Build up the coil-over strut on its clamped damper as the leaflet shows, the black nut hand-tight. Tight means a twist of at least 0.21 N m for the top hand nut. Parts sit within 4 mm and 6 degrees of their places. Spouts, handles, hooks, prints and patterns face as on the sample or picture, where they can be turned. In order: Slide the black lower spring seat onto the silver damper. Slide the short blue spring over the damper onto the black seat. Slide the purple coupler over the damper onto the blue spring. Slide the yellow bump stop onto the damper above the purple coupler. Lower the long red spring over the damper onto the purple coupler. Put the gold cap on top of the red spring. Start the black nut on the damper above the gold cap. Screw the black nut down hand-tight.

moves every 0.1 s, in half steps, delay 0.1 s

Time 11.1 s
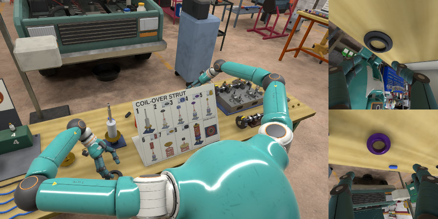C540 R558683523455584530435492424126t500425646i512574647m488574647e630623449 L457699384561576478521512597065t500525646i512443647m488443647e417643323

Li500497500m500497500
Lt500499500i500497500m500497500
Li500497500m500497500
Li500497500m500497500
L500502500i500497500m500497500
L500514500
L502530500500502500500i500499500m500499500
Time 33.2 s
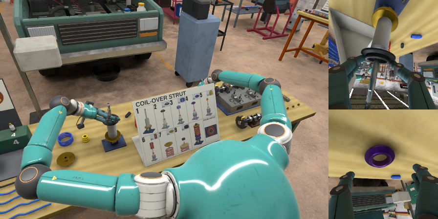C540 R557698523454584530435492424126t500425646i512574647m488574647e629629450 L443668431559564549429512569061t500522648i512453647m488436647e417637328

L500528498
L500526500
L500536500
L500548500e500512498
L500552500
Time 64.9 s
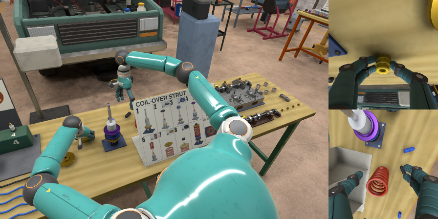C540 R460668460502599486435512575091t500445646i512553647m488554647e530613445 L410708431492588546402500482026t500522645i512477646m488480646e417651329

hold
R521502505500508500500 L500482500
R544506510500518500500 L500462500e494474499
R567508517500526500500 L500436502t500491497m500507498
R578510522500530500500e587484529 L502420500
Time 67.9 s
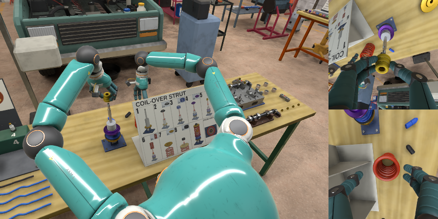C540 R480671465498599486457512590091t500445646i512553647m488554647e552610453 L446638428507594533400505507023t500521645i512480646m488480646e425612341

L498524502490500499500
L500522502
L500524500
L500534500
L498544500
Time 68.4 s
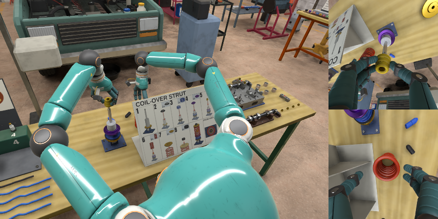C540 R479671465498599486457512590091t500445646i512553647m488554647e552610453 L446644429508596527400507507023t500521645i512481646m488480646e427614344

L498548500
L500558500t500482493i500513496m500514495
L500560502t500480492i500515495m500516494
R500500500 L498562502t500478490i500517494m500518493
L500560502
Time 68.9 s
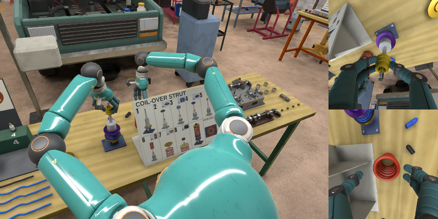C540 R480671465498599486457512590091t500445646i512553647m488554647e552610453 L446657428508596527400507507023t500521645i512480646m488480646e424621343

L500560502t500479491
L498552502
L498544502
L500536500
L500530500
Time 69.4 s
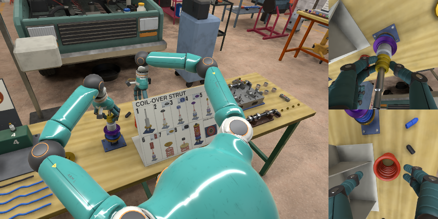C540 R480671465498599486457512590091t500445646i512553647m488554647e552610453 L446668428508596527400507507023t500520644i512480646m488480646e423627342

L500520502
hold
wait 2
Lt500489496i500509497m500509497
Lt500501500i500501500m500501500
Lt500501500i500499500m500499500
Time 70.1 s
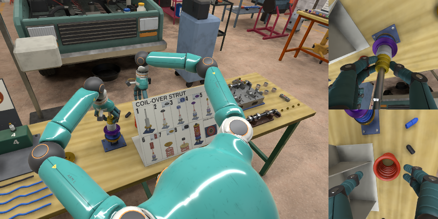C540 R480671465498599486457512590091t500445646i512553647m488554647e552610453 L446670428509596527400507507023t500520644i512480646m488480646e422629342

Lt500502500i500497500m500497500
L498510500t500503500i500496500m500496500
Lt500508501i500491501m500491500
Lt500511501i500490501m500491500
Lt500508501i500491501
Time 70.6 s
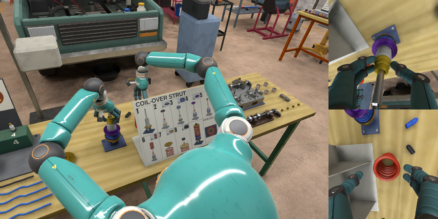C540 R480671465498599486457512590091t500445646i512553647m488554647e552610453 L446671428508596527400507507038t500528645i512473646m488473647e422629341

Lt500503500i500496500m500497500
Li500499500
Li500501500
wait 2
L499480494t500509500i500492500m500491500
L496456484t500517500i500483500m500483500
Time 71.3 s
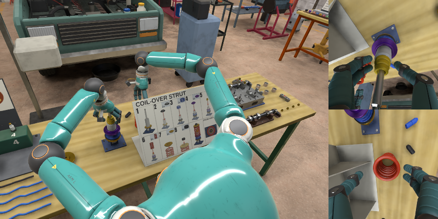C540 R480671465498599486457512590091t500445646i512553647m488554647e552610453 L446671428508596527400507507048t500533645i512468647m488468647e422629341

L491432475t500519500i500481500m500481500
L481430466498500500500
L461470463494500501500
L438524462488500504500
L427556463486500504500
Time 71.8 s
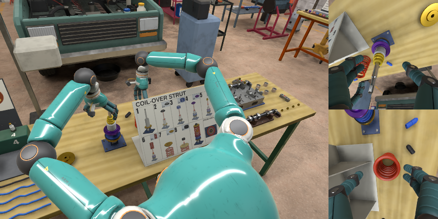C540 R480671465498599486457512590091t500445646i512553647m488554647e552610453 L439659420508597524400506507087t500553645i512448647m488448647e420623336

L427564465488500504500
L427566465488500504500
L427566465488500504500
L429566467488502504500
L429566467488502504500
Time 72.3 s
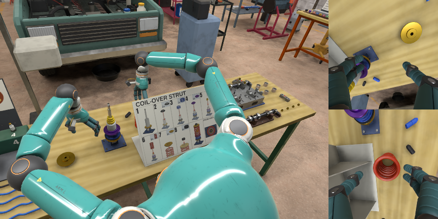C540 R480671465498599486457512590091t500445646i512553647m488554647e552610453 L419676410505599513400504507088t500553645i512448647m488448647e415629329

L429566467489500506500
L429566467489500506500
L436562470490500503500
L444552473490500503500
L459538481492500503500
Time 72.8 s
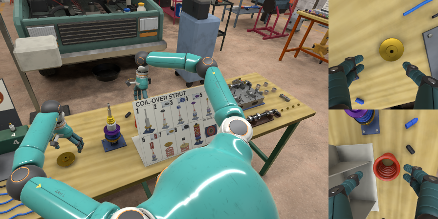C540 R480671465498599486457512590091t500445646i512553647m488554647e552610453 L401694402502600503400501507088t500553645i512448647m488448647e413636326

L474524489496500503500
L489512495
hold
L500500500
hold
R500504502
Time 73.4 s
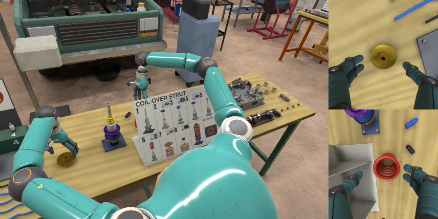C540 R480671465498599486457512590091t500445646i512553647m488554647e552610453 L396698399500600500400500507088t500553645i512448647m488448647e413639326

R501518504 L500498500
R501534508
R501542506
R500544502
R500544500
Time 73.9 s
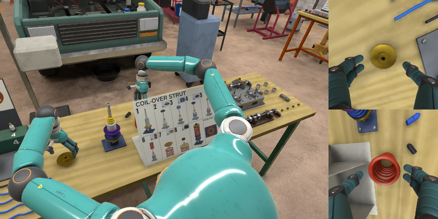C540 R480678466498599486457512590091t500445646i512553647m488554647e552613453 L396698399500600500400500507088t500553645i512448647m488448647e413638326

R500544500
R500536500
R500526500
R500512500
hold
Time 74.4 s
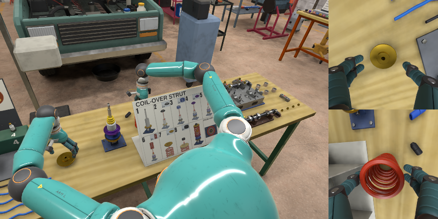C540 R480688466498599486457512590091t500445646i512553647m488554647e552617454 L396698399500600500400500507088t500553645i512448647m488448647e413638326

R500500500
hold
Rt500506500i500496500m500496500
Rt500513500i500488500m500489500
Rm500489500
Ri500488500m500488500
Rt500493500i500489500m500488500
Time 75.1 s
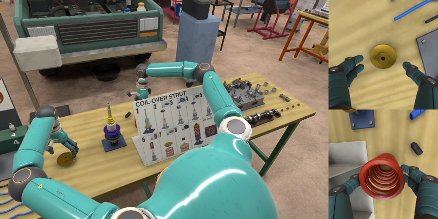C540 R480688466498599486457512590073t500454646i512544647m488545647e552617455 L396698399500600500400500507088t500553645i512448647m488448647e413638326

Rt500499500i500498500m500498500
Rt500511499i500494499m500495499
Rt500522498i500487498m500488498
Rt500521497i500484497m500485497
Rt500525496i500477496m500477496
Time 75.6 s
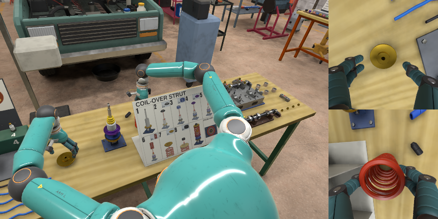C540 R480688466498599486457512590066t500456645i512539647m488539647e552617455 L396698399500600500400500507088t500553645i512448647m488448647e413638326

Ri500476495m500477495
hold
hold
R500482500
R500462500e499478496
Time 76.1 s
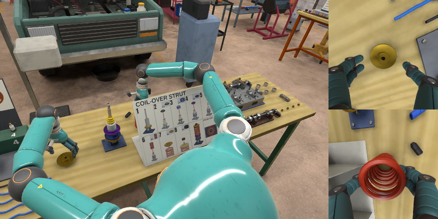C540 R480688466498599486457512590063t500457645i512538647m488537646e552617454 L396698399500600500400500507088t500553645i512448647m488448647e413638326

R498432500e501464492
R502408498500504500500
R500390500500512500500
R502394500500518498500
R498392500500522500500
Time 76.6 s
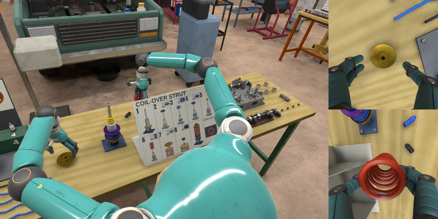C540 R480670466498599486461512591063t500457645i512538647m488537646e553609453 L396698399500600500400500507088t500553645i512448647m488448647e413638326

R500390498500522502500e500452482
R499392496500522500500
R497392494502524500500
R488394485502524500500
R480398474502526500500
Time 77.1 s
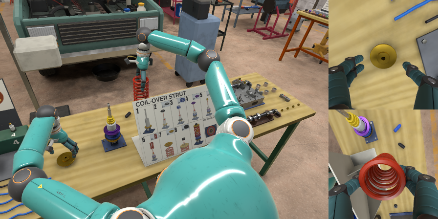C540 R479641466495599488481511598063t500457645i512538647m488537646e551598448 L396698399500600500400500507088t500553645i512448647m488448647e413639326

R466410458500528500500e465458462
R455424445500528500500e454462460
R443442433502528500500e450470458
R438460425502526500500e450474458
R433472422500524500500e448480454
